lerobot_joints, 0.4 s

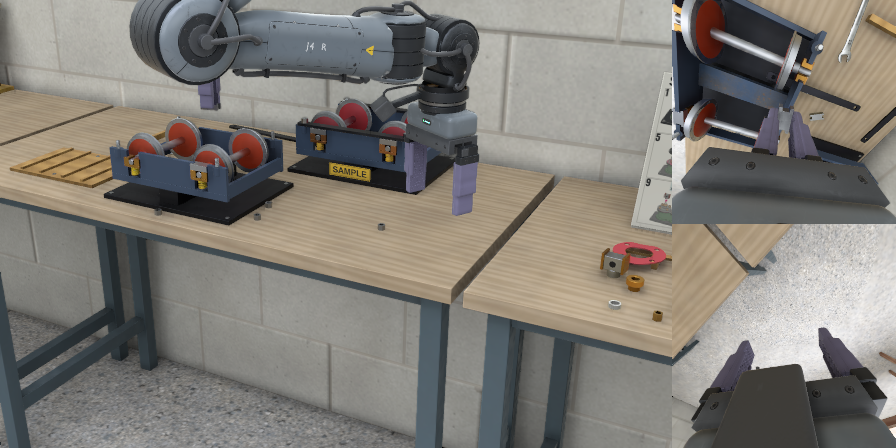R joints -50 0 -1 137 2 -87 -1, 160 -247 210, 0 0 -100, 0 -100 0, 94. L joints 43 96 -106 112 -28 -15 46, 157 517 174, 0 0 -100, 76 64 0, 19. Torso joints 698. Base. Camera -554 -1121 638, 49 78 -39, 85 -53 0
{"right_j1.pos": -50.0, "right_j2.pos": 0.4, "right_j3.pos": -0.6, "right_j4.pos": 137.1, "right_j5.pos": 2.3, "right_j6.pos": -86.9, "right_j7.pos": -1.4, "right_grip.pos": 100, "left_j1.pos": 43.4, "left_j2.pos": 95.8, "left_j3.pos": -106.3, "left_j4.pos": 111.6, "left_j5.pos": -28.4, "left_j6.pos": -14.9, "left_j7.pos": 46.2, "left_grip.pos": 20, "t1.pos": 697.9, "forward.pos": 0.0, "left.pos": 0.0, "turn_left.pos": 0.0}

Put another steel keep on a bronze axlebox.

{"right_j1.pos": -50.0, "right_j2.pos": 0.5, "right_j3.pos": -0.6, "right_j4.pos": 137.1, "right_j5.pos": 2.3, "right_j6.pos": -86.9, "right_j7.pos": -1.3, "right_grip.pos": 100, "left_j1.pos": 39.5, "left_j2.pos": 93.7, "left_j3.pos": -108.4, "left_j4.pos": 100.1, "left_j5.pos": -21.1, "left_j6.pos": -6.4, "left_j7.pos": 31.2, "left_grip.pos": 16, "t1.pos": 697.9, "forward.pos": -0.1, "left.pos": 0.0, "turn_left.pos": 0.0}
